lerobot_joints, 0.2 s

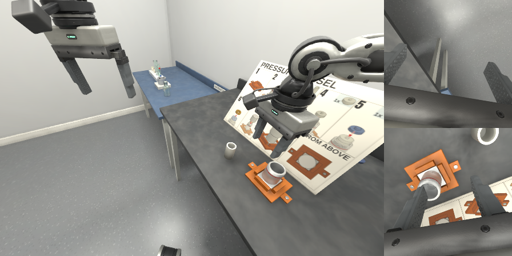R joints 120 40 -111 112 -69 81 -49, 393 -148 137, 0 0 -100, 90 43 0, 62. L joints 143 54 -117 104 123 -100 46, 379 260 267, 0 0 -100, 0 100 0, 110. Torso joints 334. Base. Camera 124 14 397, 75 12 -65, 16 -99 0
{"right_j1.pos": 120.1, "right_j2.pos": 40.5, "right_j3.pos": -110.8, "right_j4.pos": 112.5, "right_j5.pos": -69.5, "right_j6.pos": 81.5, "right_j7.pos": -49.0, "right_grip.pos": 56, "left_j1.pos": 142.7, "left_j2.pos": 53.8, "left_j3.pos": -116.5, "left_j4.pos": 104.2, "left_j5.pos": 122.6, "left_j6.pos": -100.2, "left_j7.pos": 46.3, "left_grip.pos": 100, "t1.pos": 334.4, "forward.pos": 0.0, "left.pos": 0.0, "turn_left.pos": 0.0}

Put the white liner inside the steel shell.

{"right_j1.pos": 116.7, "right_j2.pos": 31.1, "right_j3.pos": -110.9, "right_j4.pos": 104.0, "right_j5.pos": -69.4, "right_j6.pos": 79.0, "right_j7.pos": -48.0, "right_grip.pos": 56, "left_j1.pos": 142.7, "left_j2.pos": 53.8, "left_j3.pos": -116.5, "left_j4.pos": 104.1, "left_j5.pos": 122.6, "left_j6.pos": -100.3, "left_j7.pos": 46.2, "left_grip.pos": 100, "t1.pos": 333.6, "forward.pos": 0.0, "left.pos": 0.0, "turn_left.pos": 0.0}
